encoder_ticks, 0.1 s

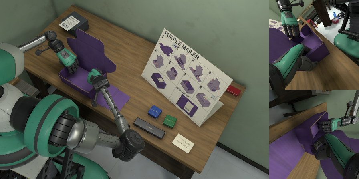R joints 26 45 -54 108 37 -40 -48, 470 -90 863, 63 -12 -77, 6 99 -10, 0, tips 15 46 121, 19 58 125, 4 56 124, -12 54 122, -27 55 109. L joints 42 24 -44 63 80 -82 -88, 476 113 826, 0 0 -100, 28 96 0, 5, tips 15 -37 124, 21 -58 124, 4 -57 125, -13 -55 121, -27 -56 109. Torso joints 347. Base. Camera -241 -602 2103, 50 22 -84, 41 -91 0
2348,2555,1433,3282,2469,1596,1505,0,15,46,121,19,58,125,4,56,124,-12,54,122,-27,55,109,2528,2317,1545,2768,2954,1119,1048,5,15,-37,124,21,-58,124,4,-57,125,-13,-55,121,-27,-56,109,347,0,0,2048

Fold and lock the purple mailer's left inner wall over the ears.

2329,2552,1433,3287,2423,1603,1519,0,20,76,102,20,33,113,5,47,119,-12,54,122,-27,55,109,2528,2316,1545,2765,2954,1120,1047,0,15,-46,121,20,-51,122,4,-55,125,-12,-51,120,-27,-56,109,347,0,0,2048
